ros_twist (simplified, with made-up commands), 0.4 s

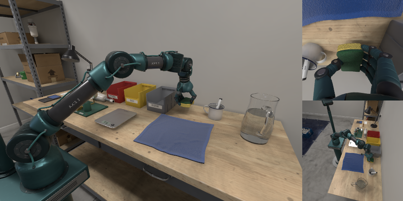R 707 -384 96, 29 -2 -96, 0 100 -2, 44, tips 0 -33 144, 35 29 147, 12 30 147, -12 30 147, -35 29 146. Camera -130 -651 423, 79 50 -35, 53 -85 -2

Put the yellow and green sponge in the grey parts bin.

twist: {linear: {x: -0.027, y: 0.133, z: 0.176}, angular: {x: -0.02, y: -0.06, z: 0.00}}
gripper: {position: 0.032}
thumb: {thumb_x: 0.000, thumb_y: -0.010, thumb_z: 0.004}
index: {index_x: 0.000, index_y: 0.000, index_z: 0.000}
middle: {middle_x: 0.000, middle_y: 0.000, middle_z: 0.000}
ring: {ring_x: 0.000, ring_y: 0.000, ring_z: 0.000}
little: {little_x: 0.000, little_y: 0.000, little_z: 0.000}
